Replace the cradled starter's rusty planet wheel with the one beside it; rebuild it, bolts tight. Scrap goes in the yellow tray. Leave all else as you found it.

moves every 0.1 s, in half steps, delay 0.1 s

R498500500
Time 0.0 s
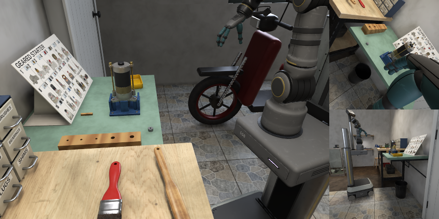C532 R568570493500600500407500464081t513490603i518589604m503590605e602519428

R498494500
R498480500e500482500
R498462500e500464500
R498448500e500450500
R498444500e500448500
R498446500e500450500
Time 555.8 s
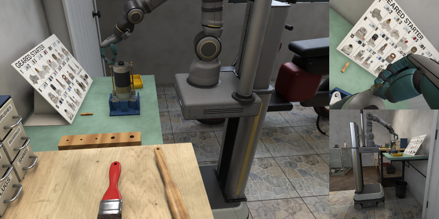C532 R445585476501600500403501522002t511533604i520547605m505547605e542505485

R496500502500610502500
R496500502500624502500
R496498502502632502500
R498498502502632500500
R498498502500634500500
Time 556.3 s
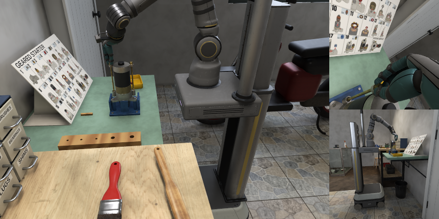C532 R445585476500600500457500590002t512533605i520547605m505547605e527507483

R498498504500634500500
R498500504500634500500
R500500504500634500500
R500500504500634500500
R500500504500608498500t501509497i499496499m500496498
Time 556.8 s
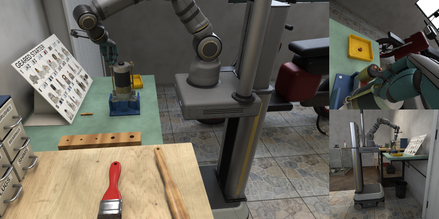C532 R445585476499600500557501582002t512532605i520547605m505547605e505517480

R500498502500564498500t500501500i500501500m500500501
Rt500499500m500501500
Rt501498500i500502500m500502500
R502500502t501498500i500502500m500503500
Rt501498500i500503500m500504500
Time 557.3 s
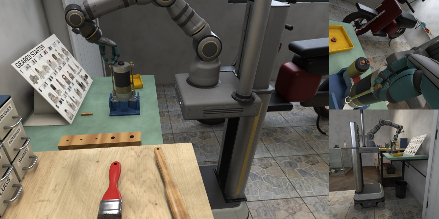C532 R445585476500600500584500555006t511530605i520549606m505548605e498523481

Rt501495499i500505499m500505500
Ri500503500m500505500
Rt501497499m500503500
Rt501500500
R500500502500474500500
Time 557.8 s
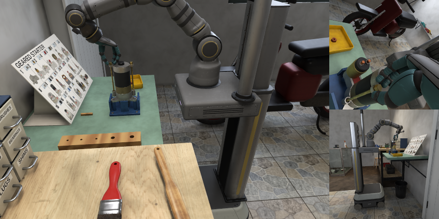C532 R445585476500600500584500555016t512525604i520553605m505553605e498523481

R500500502500430500500
R500498500500392500500
R500498498500372500500
R500498500500368500500
R500498502500368500500
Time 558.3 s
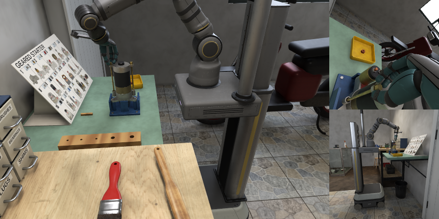C532 R445585476500600500532500595014t513526604i520553606m505553605e506516480

R500498502500368500500
R500498500500368502500m500499500
R502500500500368500500
R502500500500368500500
R500500502500378500500
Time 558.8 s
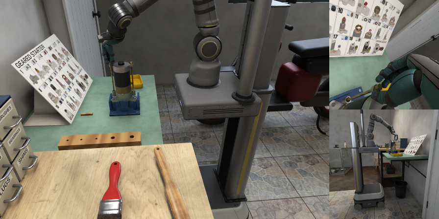C532 R445585476501600500434501575014t513526604i520553606m505553605e529507483

R498500500500394502500
R498500502498410502500
R498500502498416500500t499499500
R498500504500420500500
R496500503502422500500
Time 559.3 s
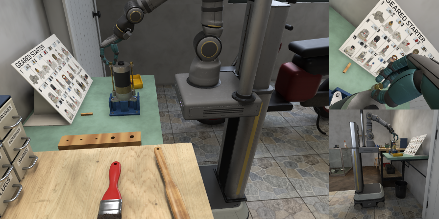C532 R445585476501600499400501505014t513527604i520553606m505552605e542505485

R498500502500424500500
R498500500500416500500
R496500500500404502500
R496498500498392502500
R496498500498380502500
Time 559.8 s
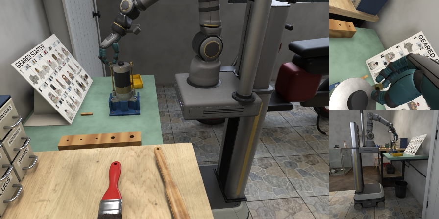C532 R445585476501600501418501442014t513526604i520553606m505552605e537505488

R496500500498372502500
R498500500500368502500
R500500500500368500500
R500500500500368498500
R500500500498368498500
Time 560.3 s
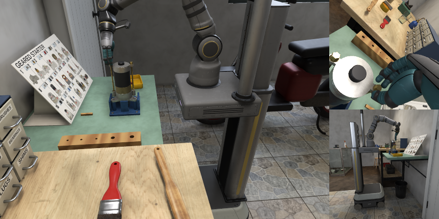C532 R445584476499600501505501400014t513526604i520553606m505552605e515511486

R500500502498368498500
R500500502500368500500
R500500500500368500500
R500500500500386500500
R500500500500428500500
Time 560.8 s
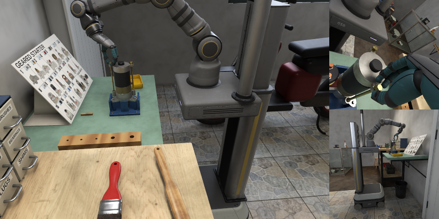C532 R445585476500600500589500455014t513526604i520553605m505552605e497523483

R500498500500470500500
hold
R500500500
hold
hold
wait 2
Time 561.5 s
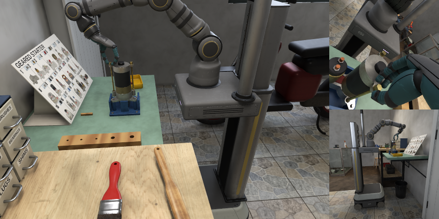C532 R445585476500600500597500475014t513526604i520553605m505552605e495525481

Rt500504500i500494500m500496500
hold
Rt500504500i500494500m500495500
Rt500504500i500493500m500495500
Rt500499500i500494500m500495500
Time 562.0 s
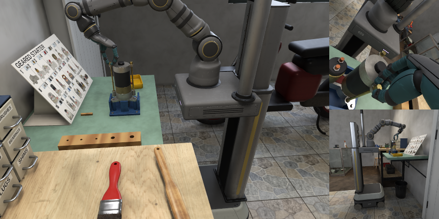C532 R445585476500600500597500475007t513528604i520548606m505549605e495525481

Ri499498499m500495500
Rt501505498i498496498m500499499
Rt501513496i498495497m500498497
Rt502518494i498493497m500496497
Ri498493497m500494497
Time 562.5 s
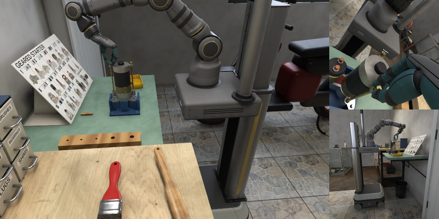C532 R445585476500600500597500475004t513528604i520544606m505546605e495525481

R500498502500526500500t502514495i499495497m500494497
R500500502500572500500
R500500502500612500500
R498500502500632500500m499493496
R500498500500638500500t505515495i498496498m499492496e567448512
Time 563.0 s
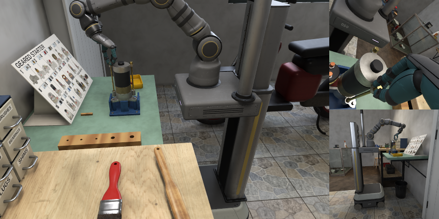C532 R445585476500600500581500442002t510530604i520542605m506547605e498522484

R500498500500638500500t506516494i498496497m499491495
R500498500500638500500i498496498
R500498502498638500500
R500498502500638500500m499491496
R500498502500636500500
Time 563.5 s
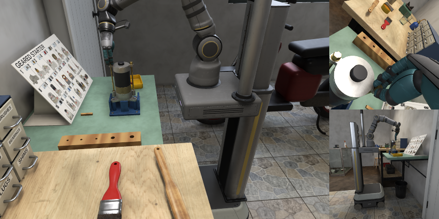C532 R445585476500600500485500401001t510531604i520543605m506547605e517510486

R500498502500628500500
R500500502500612500500
R500500502500600500500t506514495i498493497m498490495
R498500502500590500500
R498500500502582500500
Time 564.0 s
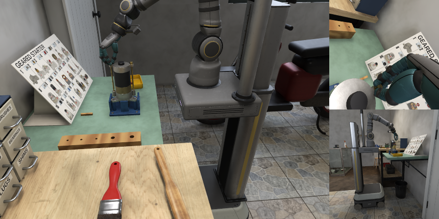C532 R445585476501600500410501456002t511532604i520544606m506548606e538505488

R498498500502576500500
R498498500500574500500
R498500500498580500500
R498498500500588500500
R498498502500596500500
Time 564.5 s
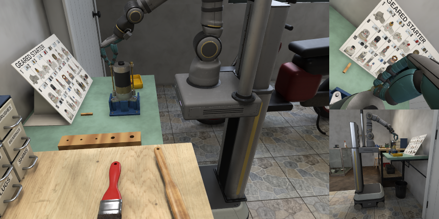C532 R445585476501600500401501517001t512532604i520544606m504547605e542505485

R496498502500610500500
R496498502500624500500
R498498502500634500500
R498498502502638502500
R500498502500640500500
